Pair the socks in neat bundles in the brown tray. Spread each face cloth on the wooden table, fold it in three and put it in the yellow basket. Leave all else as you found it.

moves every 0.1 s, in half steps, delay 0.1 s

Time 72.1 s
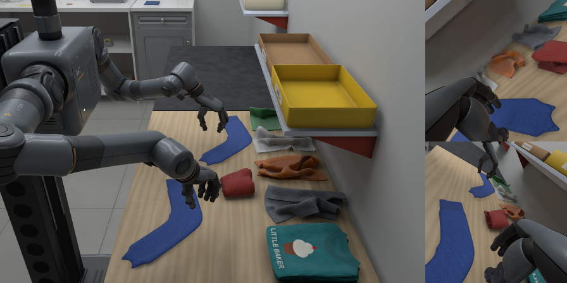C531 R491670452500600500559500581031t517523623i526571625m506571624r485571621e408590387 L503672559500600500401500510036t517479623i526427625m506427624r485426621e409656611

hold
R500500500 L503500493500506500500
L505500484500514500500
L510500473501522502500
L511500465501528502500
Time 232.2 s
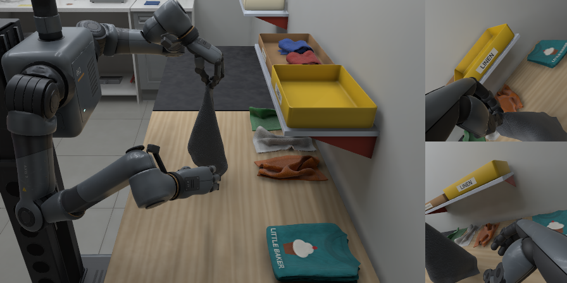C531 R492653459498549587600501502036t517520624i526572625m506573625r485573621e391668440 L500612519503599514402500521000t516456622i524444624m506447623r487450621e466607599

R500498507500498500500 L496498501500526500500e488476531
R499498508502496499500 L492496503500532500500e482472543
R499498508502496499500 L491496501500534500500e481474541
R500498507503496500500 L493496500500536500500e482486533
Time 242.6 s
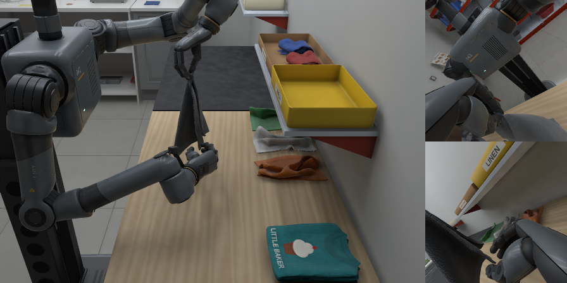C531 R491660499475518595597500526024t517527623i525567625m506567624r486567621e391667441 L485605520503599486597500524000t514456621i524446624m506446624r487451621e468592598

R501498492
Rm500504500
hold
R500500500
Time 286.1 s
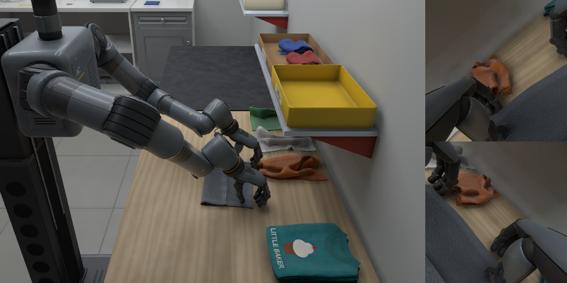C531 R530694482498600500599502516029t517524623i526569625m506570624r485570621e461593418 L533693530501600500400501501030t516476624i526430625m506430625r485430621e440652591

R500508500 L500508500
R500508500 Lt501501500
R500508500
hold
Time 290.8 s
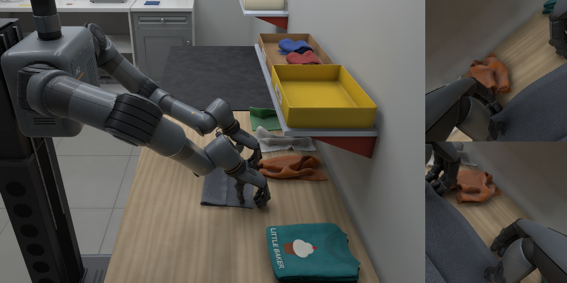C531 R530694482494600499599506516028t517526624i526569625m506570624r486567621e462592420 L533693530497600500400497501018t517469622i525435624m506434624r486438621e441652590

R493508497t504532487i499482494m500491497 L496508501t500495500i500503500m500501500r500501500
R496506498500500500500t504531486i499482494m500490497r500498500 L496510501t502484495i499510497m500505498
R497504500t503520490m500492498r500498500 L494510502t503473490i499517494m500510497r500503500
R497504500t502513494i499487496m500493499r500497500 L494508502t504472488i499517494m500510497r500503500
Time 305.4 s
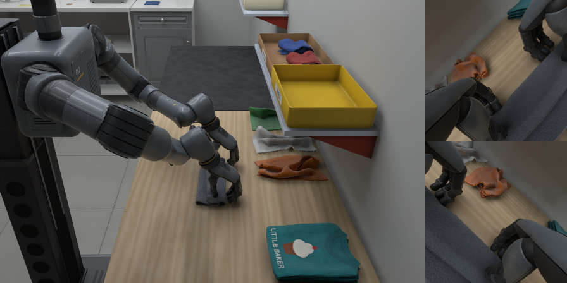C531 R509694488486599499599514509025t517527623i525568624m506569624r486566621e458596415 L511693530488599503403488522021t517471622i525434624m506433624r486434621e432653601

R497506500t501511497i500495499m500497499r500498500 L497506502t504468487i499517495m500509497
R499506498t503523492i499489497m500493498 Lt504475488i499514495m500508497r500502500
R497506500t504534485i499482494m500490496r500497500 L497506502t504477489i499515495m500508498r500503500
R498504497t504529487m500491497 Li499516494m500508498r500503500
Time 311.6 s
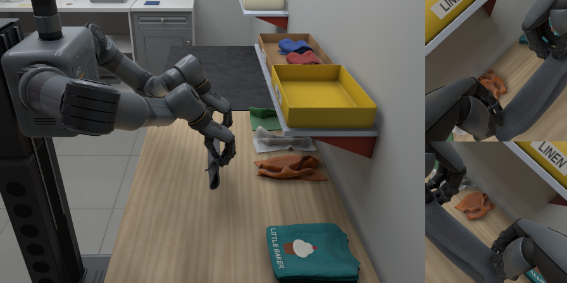C531 R505658485494600499599506513000t518545620i525561625m506559625r487554621e446577404 L506657528494600501402494518002t517458621i525440625m506440625r487447621e440648600

R502444496r500499500e481470494 L501442494500500497500
R503430493e475466493 L503428493
R505422494500500497500e474466494 L506422491500500497500e543470484
R508422494 L509422491500500497500
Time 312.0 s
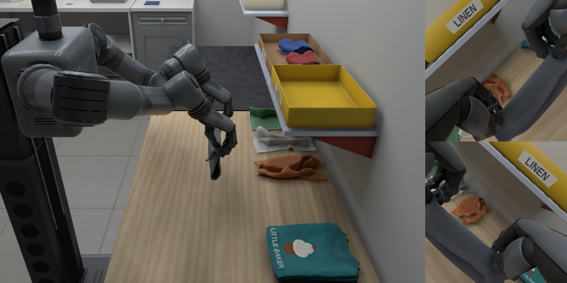C531 R506645484496600500599504513000t518545620i525561625m506559625r487553621e441570403 L507644527496600501402495518002t517458621i525440625m506440625r487447621e447644596

R510422493500500497500 L510422493499502496500e542460487
R510424493500500497500 L510424493e544446503
R511424495499500496500 L511424492500500497500e547428513
R514424495 L513424493499500496500e542422517
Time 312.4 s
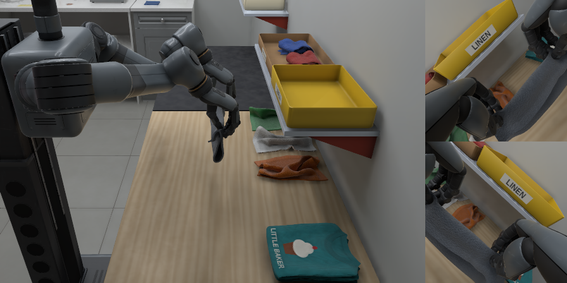C531 R508631483498600500599502513000t518545620i525561625m506559625r487553621e437566402 L509630526498600501402498519002t517458621i525440625m506440625r487447621e454636595

R514426492500500497500 L513426493e536418519
R515424494499500496500 L515426494498500497500e532414516
R517422493501500494500 L519422491498500494500e526412516
R519420491501500494500 L521420492498500494500e521406515
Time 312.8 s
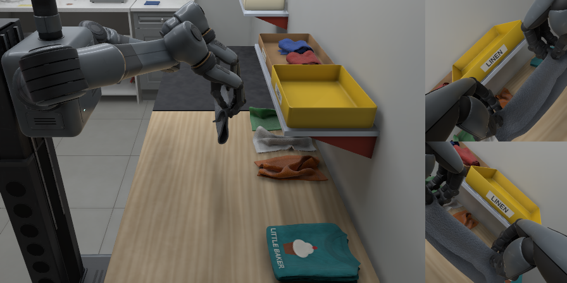C531 R512613481501600500599499513000t518545620i525561625m506559625r487553621e433560403 L512612524501600500402501519002t517458621i525440625m506440625r487447621e464614599

R523418491500500493500 L526418491498500494500e515400514
R527418490500500493500 L529418492498500494500e513408501
R531424492501500494500 L531424492498500494500e510436490
R534430493501500494500 L535430494498500494500
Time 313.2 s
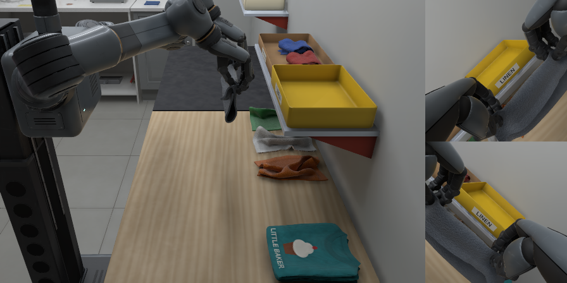C531 R517595479506600501599494513000t518546620i525561625m506559625r487553621e433556404 L518594522505600499402505519001t517458621i525440625m506440625r487447621e467595600

R538444495 L538444495499500496500
R542452497500500497500 L541452495499500496500
R546464499 L546466496
R552472500 L553474498
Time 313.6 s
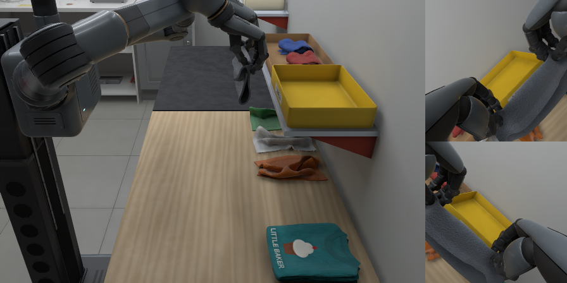C531 R525584478508600501599492513000t518546620i525561625m506559625r487553621e436555407 L525583521508600499402508519001t517458621i525440625m506440625r487447621e469590595

R560478498 L562478500
R568480498 L567480501
R569484499e535494539 L569484499
R566488499 L568488498
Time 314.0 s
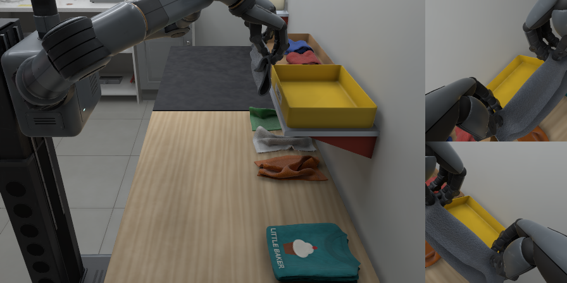C531 R537579478508600501599492513000t518546620i525561625m506559625r487553621e443554414 L538578521508600499402508519001t517458621i525440625m506440625r487447621e471585589

R560492498 L562494500
R556500499 L554500500
R553512498498500501500 L553514498501500502500
R550522501500500503500 L550526498501500504500
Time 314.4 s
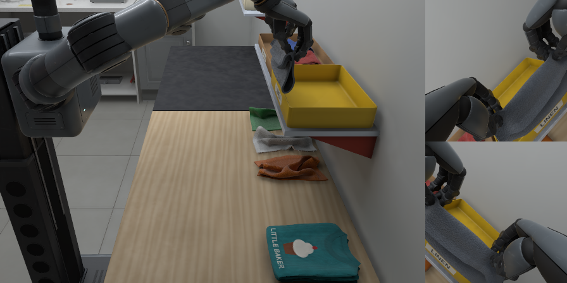C531 R551578478508600501599492513000t518546620i525561625m506559625r487553621e451554422 L551577520508600499402508519001t517458621i525440625m506440625r487447621e472581581

R543532501499500506500 L542532499501500504500
R532536499499500506500 L530536500501500504500
R517536500499500506500e512508513 L517536500501500504500
R507534500 L507536500501500504500
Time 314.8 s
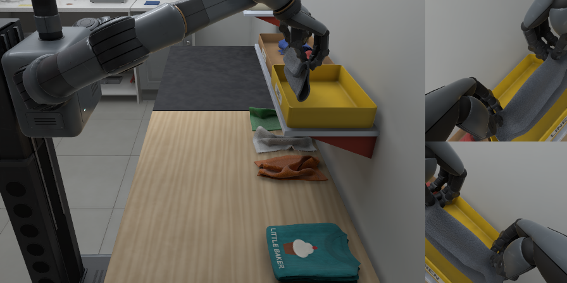C531 R560584478504600500599496513000t518546620i525561625m506559625r487553621e457557429 L560583520504600500402504519001t517458621i525440625m506440625r487447621e473581575

R503536500500500503500 L502538499
R502540499 L500540500501500502500
R503536500 L501534502
R500526500500502503500 L501526502500498503500
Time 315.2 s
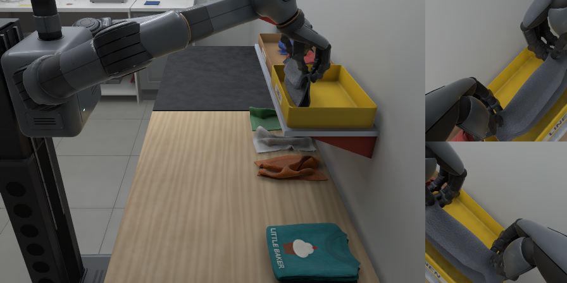C531 R561593478501600500599499513000t518546620i525561625m506559625r487553621e459560428 L561592520501600500402501519001t517458621i525440625m506440625r487447621e473586576

R498514501 L500512500
R498504501500500500500
hold
hold
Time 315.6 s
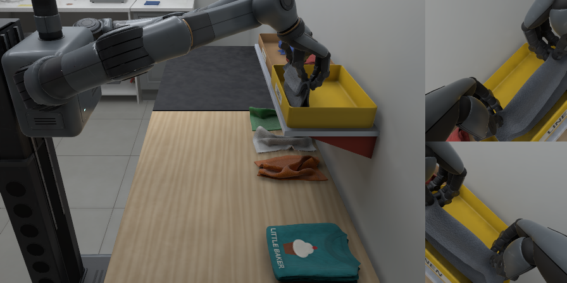C531 R561596478500600500599500512000t518545620i525561625m506559625r487553621e459561428 L562595520500600500402500518001t517458621i525440625m506440625r487447621e473587576

L500500500
hold
R497500500 L498502501
R494502499 L496504501501502502500
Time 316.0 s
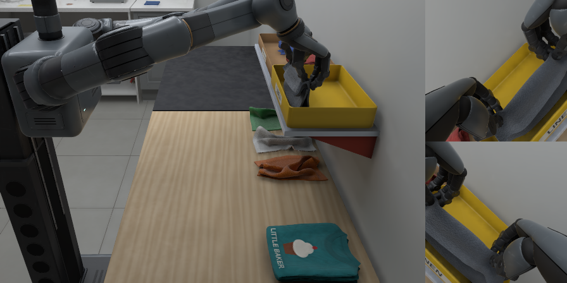C531 R561596478500600500599500512000t518545620i525561625m506559625r487553621e459561428 L562595520500600500402500518001t517458621i525440625m506440625r487447621e473587576

R493506500500500503500 L493506500502502503500
R490510500499500506500 L490510500501500504500
R491514501499500506500 L493514500501500504500
R496516501 L498516501501500504500
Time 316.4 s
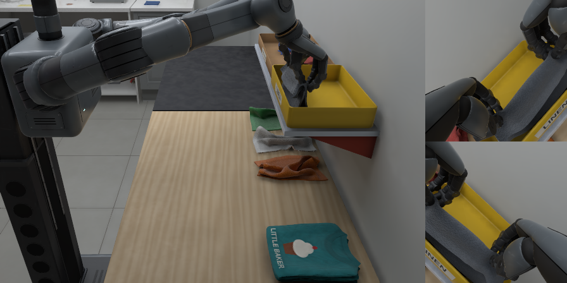C531 R559598478498600500599502512000t518545620i525561625m506559625r487553621e459561428 L560597520498600501402497519002t517458621i525440625m506440625r487447621e473588576

R503516500500500503500 L503516500
R509516499501500504500 L508518501500500503500
R514518499 L514518499500500503500
R520520500 L519520499
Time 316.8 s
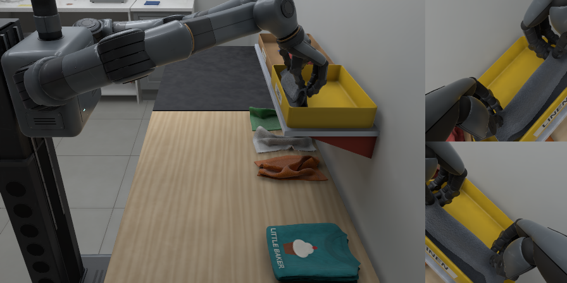C531 R560601478495600500599505512000t518545620i525561625m506559625r487553621e460562428 L561601520496600501402495519002t517458621i525440625m506440625r487447621e474589576

R522522499 L520520500
R520522500 L522520499
R522520499499500498500e510506517 L522522499
R523522501 L522522499500500497500
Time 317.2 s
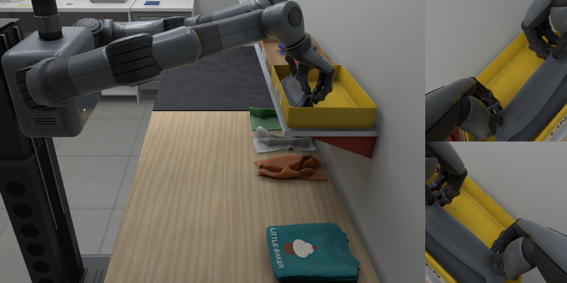C531 R566607478495600500599505512000t518545620i525561625m506559625r487553621e463565432 L566606520495600501402495519002t517458621i525440625m506440625r487447621e474589571

R523522501500500497500 L521522502
R520522500500500497500 L520520500500500497500
R519518499499500496500 L517518500499500496500
R516516498501500494500 L516516501499500496500
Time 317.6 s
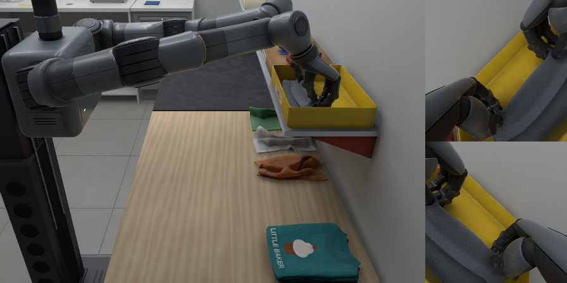C531 R570611478497600500599503512000t518545620i525561625m506559625r487553621e465567435 L570610520497600501402496519002t517458621i525440625m506440625r487447621e474590568

R513514501 L513516501499500496500
R510510500500500497500 L510510497
R507504500500500497500 L507506500500500497500
R503502500500500497500 L503502500
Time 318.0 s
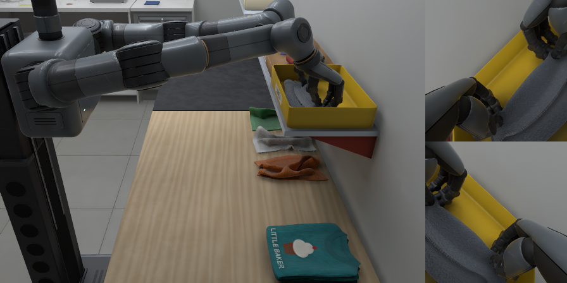C531 R573613478500600500599500512000t518545620i525561625m506559625r487553621e466570436 L573613520499600501402499519001t517458621i525440625m506440625r487447621e474591567

L501502502499500498500
R500500500
hold
Ri498478490
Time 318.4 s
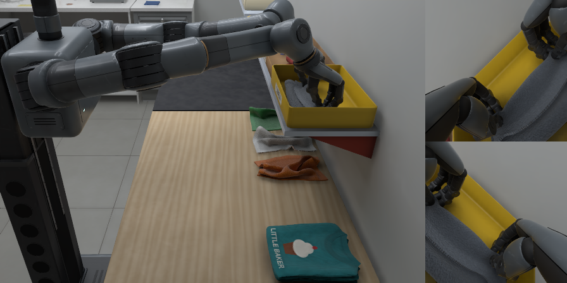C531 R573613478500600500599500513000t518545620i525561625m506559625r487553621e466570436 L573613520500600500402500519001t517458621i525440625m506440625r487447621e474591568

R503500500 L503502500
R504500499t504525486i498478491m500488495 L504502499t504472486i498522491m500512495
R507502500t502516493i499484494m500491496r500502500 L507500500t503481492i499516494m500509497r500498500
R508502501499500498500t500497501i500495499m500499499r499507500 L508500501499500498500t500499500i500505498m500502499r499493500
R508500501500500497500t499488503i500501500m500502500r499508499 L508500501499500496500t500509502i500499499m500498499r499492500
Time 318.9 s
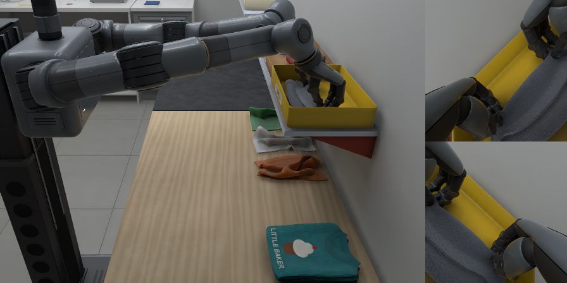C531 R574613478500600500599500512000t518545621i525560625m506559625r487553621e467570437 L574613520500600500402500519002t517458621i525440625m506440625r487447621e474591566

R509500499500500497500t499486503m500503500r499507500 L507502500t499510502m500498499r499493500
R507500500499500496500t499484502i500504499m500505499r499506500 L507500500500500497500t499513502i500496500m500496500r499494500
R506500501499500496500t500490501i500502500m500503500r500503500 L506500498499500496500t499511501
R504498499502500496500t500489500i500505500m500505500r500505500 L506502501t499512501i500495500m500495500r500495500
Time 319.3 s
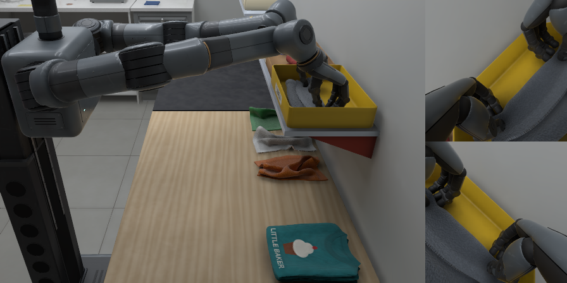C531 R576614478503600500599497512016t517530624i525563624m506563624r486563621e467571437 L576612520503600500402503519015t517469623i525437624m506437625r486437621e474591566

R504498499502500496500t500493500 L506502501498500497500t500509500i500497500m500497500r500497500
R504500499499500496500t500492500i501505500m500505500r500505500 L506500501499500496500t500510500i500496500m500495500r500495500
R506500498499500496500i500504500r500504500 L504502499499500496500t500508500i500497500
R506498501501500494500t500494500i500505500m500505500r500505500 L504500499498500494500t500509500i500495500m500495500r500495500
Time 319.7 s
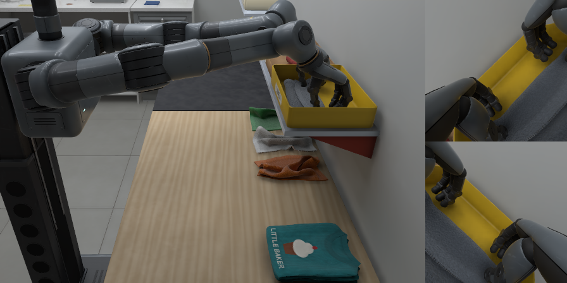C531 R577613478506600500599494513030t517521624i525567625m506568625r486568621e467571436 L577612520506600499402506519030t517478623i525432625m506432625r486432621e474591566

R504496499501500494500 L503498500498500494500m500497500
R503492500501500494500 L503494500498500494500
R503486500501500492500t499499500 L503488500498500494500t500502500
R503480500501500492500t500503500 L503480500499500491500
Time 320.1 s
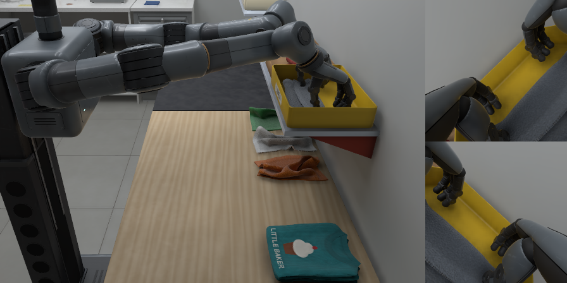C531 R578612478510599501599490512039t517517624i526571625m506572625r485572621e466571435 L578611520510600498402510519040t517484623i526428625m506428625r485428621e474592568

R500474500501500494500t500505500 L501474502t500498500
R497470500 L498470501t500495500
R496466501e492480503 L494466499t500494500
R491464501 L490464500
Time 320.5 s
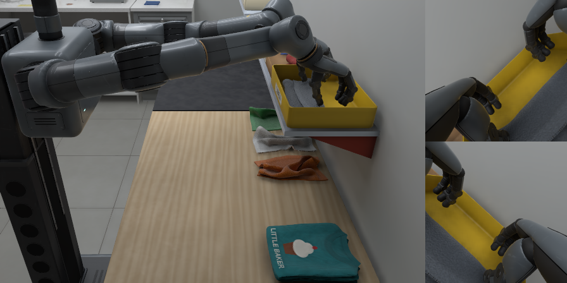C531 R578607478514599502598486512035t517521624i526571625m506572625r485572621e465568435 L579606520513599498403513519037t517482623i526428625m506428625r485428621e474590569

R488462501i500501500m500501500r500501500 L488462501t500498500i500499500m500499500r500499500
R487468499 L488468501
R490478500 L492478499
R496490501 L497488500
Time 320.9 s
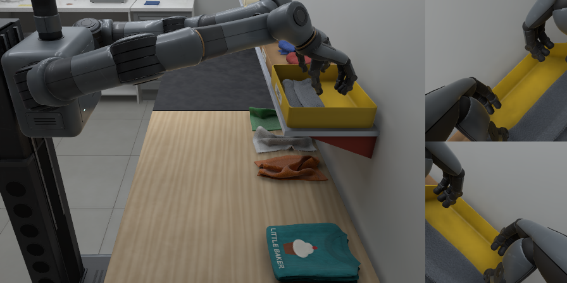C531 R576600478514599502598486512035t517521624i526572625m506573625r485572621e464565434 L577599520513599498403513519035t517479623i526427625m506428625r485428621e474588569

L499496498
R500500500
hold
R497496500 L497496502
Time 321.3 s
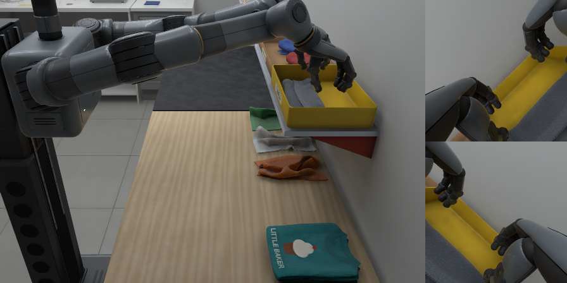C531 R576599478514599502598486512035t517521624i526572625m506573625r485573621e464565434 L576598520513599498403513519035t517479623i526427625m506427625r485427621e474587569

R490486500 L491486501499500498500
R480474500t500501500r500498500 L481476501m500501500r500502500
R467464502t500507499i500496499m500498499 L467466502t500492499i500504499m500503499e498490531
R456462500t500501500i500499500m500499500 L455462503t500499500i500501500m500501500e497494537
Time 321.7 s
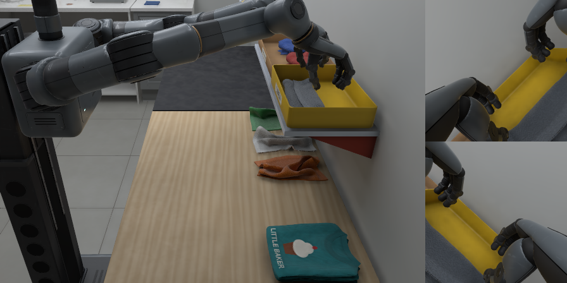C531 R573595478514599502598486512034t517522624i526572625m506573625r485572621e461562431 L574594520514599497403514519035t517479623i526427625m506428625r485428621e474587573

R446470500t500508498i500496499m500497499 L448470503t501490498i500505499m500503499e495504541
R440482499t500498500i500501500m500499500 L442482505t500502500i500500501m500499500
R433496499 L434494508m500500501
R422502502500498503500i500501501e456484453 L425502512t499505501m500499500
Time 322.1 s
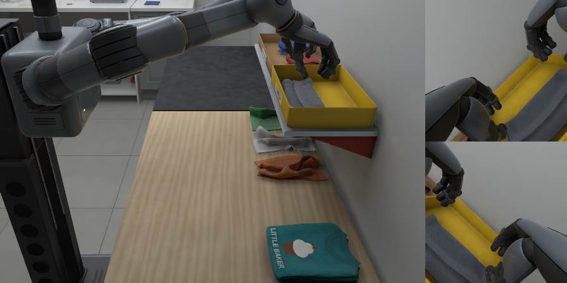C531 R561590478514599502598486512028t517526623i526570624m506570624r485571621e454559422 L562589521514599497403515519027t517473622i526430625m506430624r485429621e472589583

R411504503499500506500t500498501 L416504517501502504500
R404504503499500506500 L408504520502504506500
R405506505499500506500 L408506523500504507500
R416508504499500506500 L414508525500502507500
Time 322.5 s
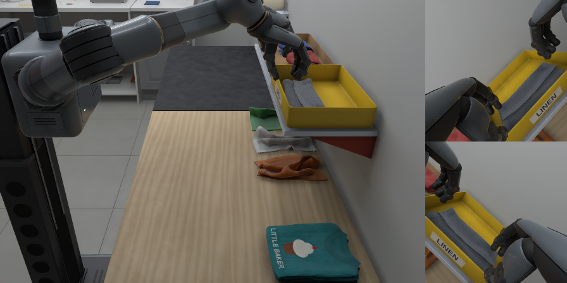C531 R542590478512599501598488513031t517523624i526570625m506571624r485571621e444557412 L544590525513599498403513520032t517477623i526429625m506429624r485429621e469595595

R431510503499500506500 L426510527502502506500
R448514506e473496483 L438516530502504506500
R458526511501500504500e482498489 L448526538501504504500e472520550
R465542513501500504500e491504491 L454538546501504504500
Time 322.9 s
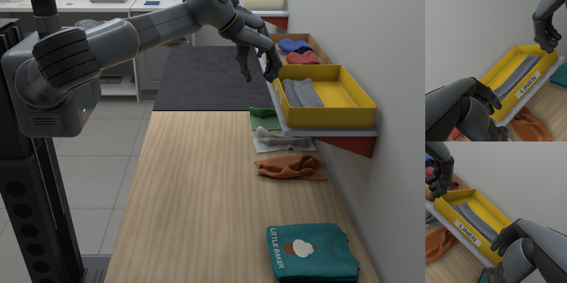C531 R529593479510600501599490513031t517523624i526570625m506571624r485571621e438557408 L530592530510599498403510522032t517477623i526429625m506429624r485429621e465598603

R469560518501502504500 L458552555501506504500
R472574523500502503500 L461564563501506504500
R477586529500502503500 L464574566501506504500
R477594534500504503500 L466580569500506503500
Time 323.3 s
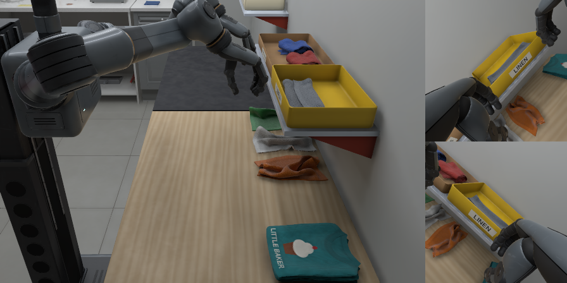C531 R521607483507600501599493511031t517523624i526570625m506571624r485571621e439560406 L519604543508600498404508526032t517477623i526429625m506429624r485429621e451608619

R480596534e531520512 L469582570500506503500
R485594533500504503500e536520519 L471578566501506502500
R490590534e541526522 L475572560501506502500
R496584535501502502500e546530529 L477566554500506503500
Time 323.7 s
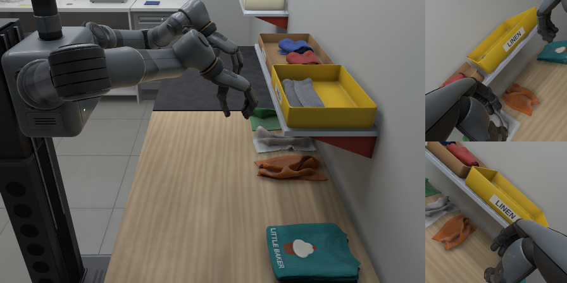C531 R517627491505600500600495508031t517523624i526570625m506571624r485571621e447565410 L513622557507600498405507531032t517477623i526429625m506429624r485429621e433615631

R503578538501504502500 L478560551501506504500
R509574540 L480554547501504502500
R516574545500504500500 L481552546501504502500
R522576548498506501500 L481552546501506502500
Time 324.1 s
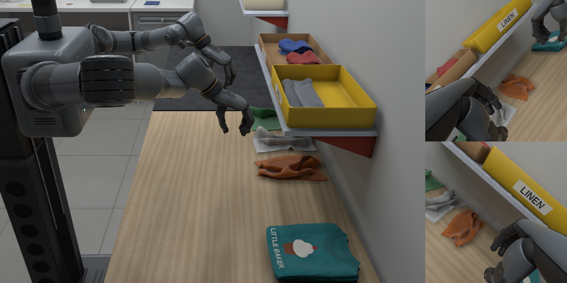C531 R518644499504600500600496506031t517523624i526570625m506571624r485571621e457572418 L508634568505600498406506534032t517477623i526429625m506429624r485429621e418617636

R529576550500506503500e551538560 L483552545501506502500
R533574553501506502500e546540563 L485550543501506502500
R534570554e541546567 L485548541
R535566551500504500500e534548564 L484544536500504500500
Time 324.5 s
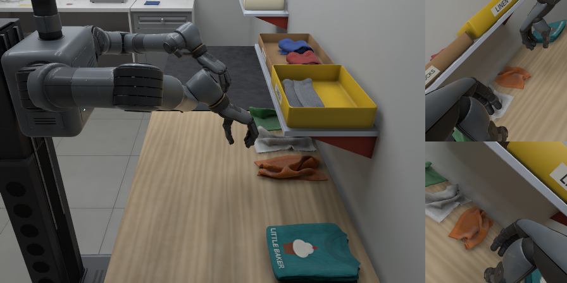C531 R524660510502600500600498502031t517523624i526570625m506571624r485571621e468582432 L504645577504600498408504539032t517477623i526429625m506429624r485429621e407619638

R538560549500504500500e527546562 L485538531500504500500
R540556548e522542561 L487534527500504500500
R540548545502502499500e518538559 L490530520500504500500
R541540542 L492528516
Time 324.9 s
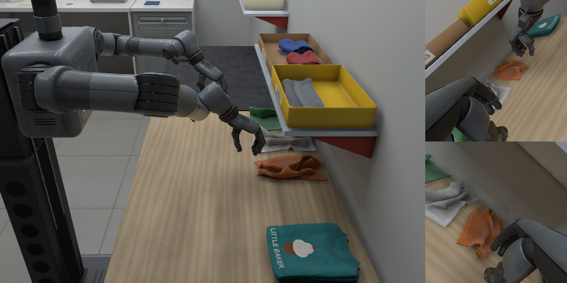C531 R532673521502600499600498500031t517523624i526570625m506571624r485571621e473591445 L502653584504600498409505541032t517477623i526429625m506429624r485429621e399620639

R545534541500500500500 L491524511501502502500
R550530538 L490522510
R554524537 L491518509500502500500
R552522534502500499500 L493518507
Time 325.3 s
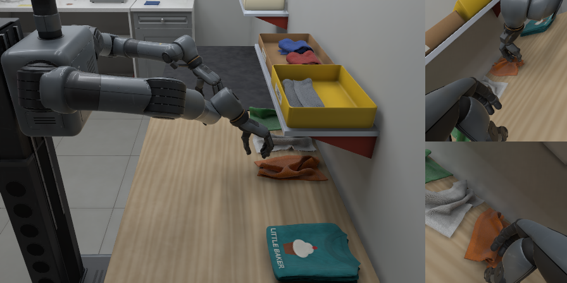C531 R542681530501600499600499499031t517523624i526570625m506571624r485571621e474599459 L500658586503600498410504543032t517477623i526429625m506429624r485429621e396621638

R543520528 L494514505
R534520520 L494510502
R520522510 L497508500
R510522503 L500508500
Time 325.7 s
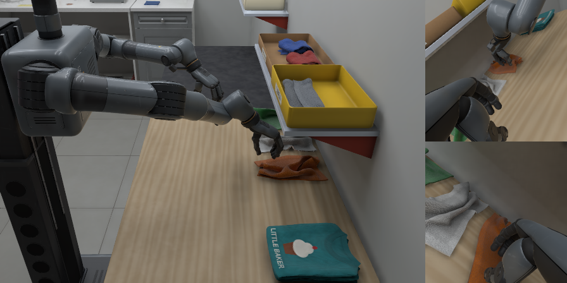C531 R550686536501600500600499499031t517523624i526570625m506571624r485571621e472605469 L499661587504600498410504543032t517477623i526429625m506429624r485429621e394621638

R504524499 L500506500
R503522500500500500500t500501500i500499500m500499501r500499500e497510512 L499504498i500502499m500499500r500501500
R502516499 L499502498t501495499i500504499m500501500
R502510499m500499500 L500500500t501500500i500501499m500499500
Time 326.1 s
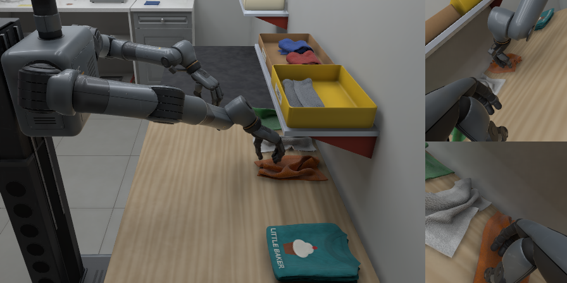C531 R551691536501600500600499499031t517523624i526570625m506571624r485571621e472608471 L499663587504600498410504543032t517477623i526430625m506429624r485429621e394622638

L500500500t501494499i500503500m500501500
Lt501490498i500505499m500503499
Lt501484496i499509498m500505499
Lt499505501i500497500m500501500
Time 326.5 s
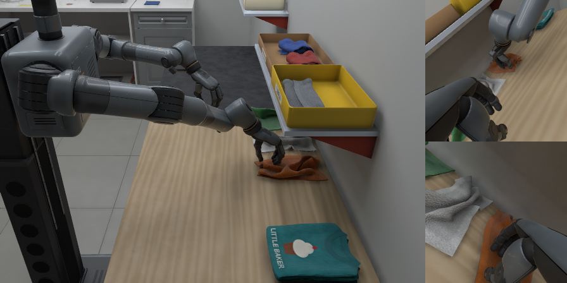C531 R551692536501600500600499499029t517524624i526569625m506569624r485570621e471608471 L499663587504600498410504543023t518472622i525434624m506430624r485430621e394622638

Li501494501m500499501
R500502500
R500504500 Li500497501
R500506500
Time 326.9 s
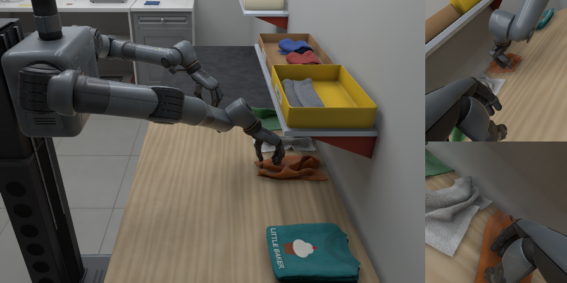C531 R551692536501600500600499499029t517524624i526569625m506569624r485570621e471609471 L499663587504600498410504543027t517475623i525432624m506431624r485430621e394622638

R500504500
R500504500
R500504500
R499504498
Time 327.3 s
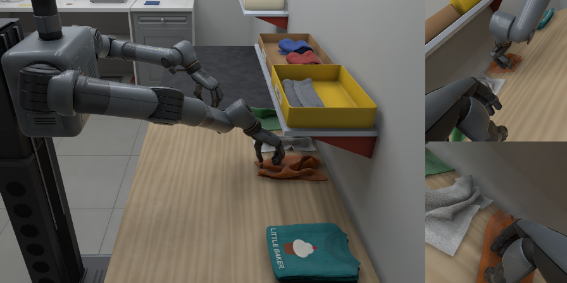C531 R551693536501600500600499499029t517524624i526569625m506569624r485570621e471610472 L499663587504600498410504543029t517476623i526430625m506431624r485430621e394622638

R499504498
R500506500
hold
hold
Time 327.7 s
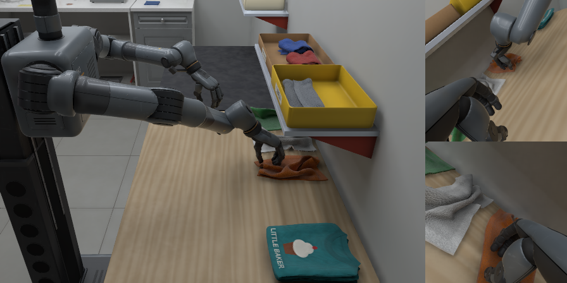C531 R551694536501600500600499499029t517524624i526569625m506569624r485570621e471610472 L499663587504600498410504543029t517476623i526430625m506431624r485430621e394622638

hold
R495504496500496500500
R489504491500492500500
R480504482500486500500
